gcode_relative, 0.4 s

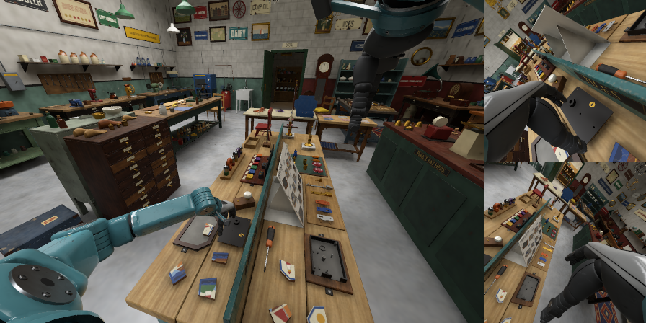R 484 46 589, 0 0 -100, 100 0 0, 96, tips 15 -12 123, 21 106 124, 4 106 125. L 489 373 112, 0 1 -100, -99 -13 0, 84, tips 15 3 124, 21 -96 125, 4 -96 126. Base. Camera 108 50 663, 74 48 -47, 55 -84 0

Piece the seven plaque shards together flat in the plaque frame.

T2 G91 G1 X10.9 Y-114.9 Z28.0 A-0.1 B0.2 C-5.7 S83.5
